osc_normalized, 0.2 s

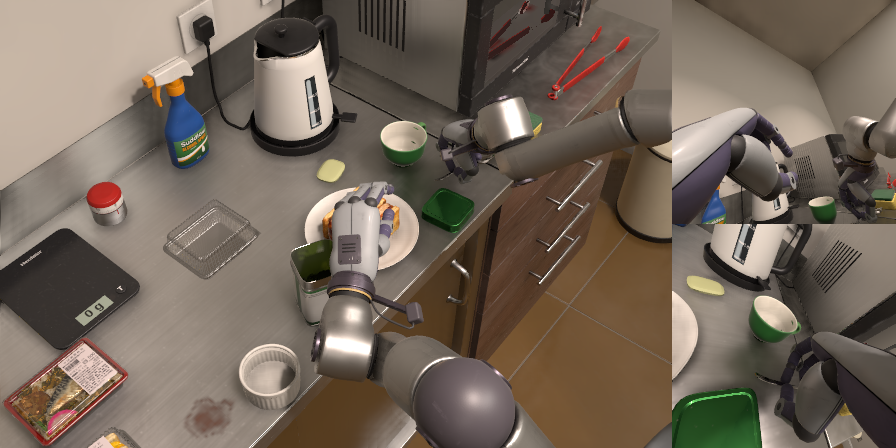R 652 -270 14, 0 0 -100, 86 -51 0, 0, tips 17 42 112, 24 57 114, 6 32 82, -11 28 72. L 591 6 197, 34 -86 -38, -45 20 -87, 5, tips 16 -32 137, 24 -70 138, 5 -36 98, -11 -31 88. Camera 71 630 1045, 48 -48 -74, -73 -68 -3

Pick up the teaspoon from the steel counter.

[0.001, 0.001, 0.079, 0.000, 0.000, 0.000, 1.00, 0.000, 0.000, 0.000, 0.000, 0.000, 0.000, 0.000, 0.000, 0.000, 0.000, 0.000, 0.000, 0.000, 0.000, 0.000, 0.000, 0.000, 0.000, 0.91, 0.000, 0.000, 0.000, 0.000, 0.000, 0.000, 0.000, 0.000, 0.000, 0.000, 0.000, 0.000]
